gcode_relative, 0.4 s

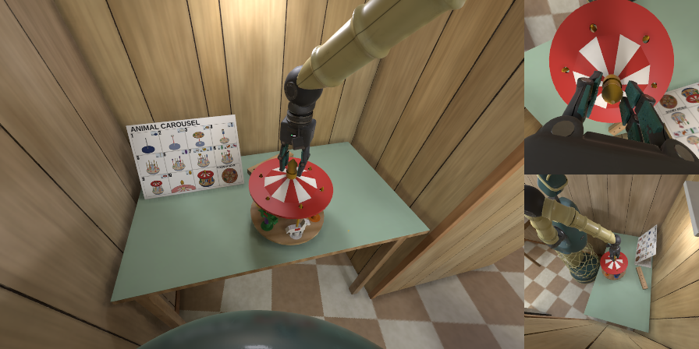R 617 -68 268, 0 1 -100, 37 93 1, 41. Base. Head 3 43. Camera 134 2 674, 73 4 -68, 5 -100 0

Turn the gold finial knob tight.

G91 G1 X-0.4 Y0.2 Z-0.4 A0.0 B0.0 C0.5 S25.5
